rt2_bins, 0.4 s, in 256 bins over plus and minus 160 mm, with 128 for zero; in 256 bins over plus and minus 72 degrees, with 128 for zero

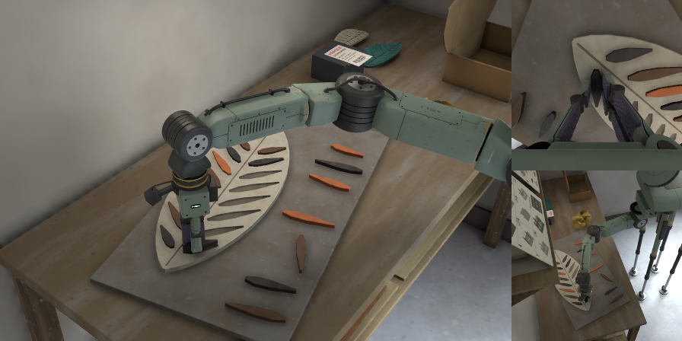R 684 455 52, 0 0 -100, 84 -54 0, 18. Base. Camera -6 1050 917, 53 -59 -61, -74 -67 1

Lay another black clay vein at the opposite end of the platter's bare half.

0 128 128 125 128 128 128 226 128 128 128
